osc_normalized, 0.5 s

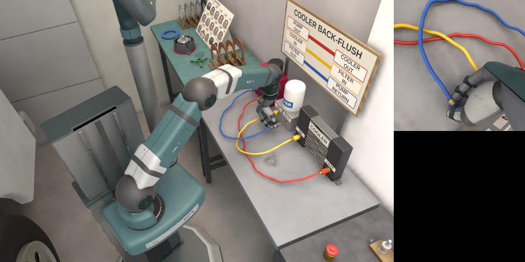R 66 617 810, 60 4 -80, -80 5 -60, 11, tips 15 33 124, 22 59 125, 4 60 126. Base. Camera 599 -122 1696, -58 40 -71, 64 76 -10

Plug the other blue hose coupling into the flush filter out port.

[0.013, 0.052, 0.004, 0.025, 0.000, -0.020, 1.00, 0.000, 0.000, 0.000, 0.000, 0.000, 0.000, 0.000, 0.000, 0.000, 0.000, 0.000, 0.000]
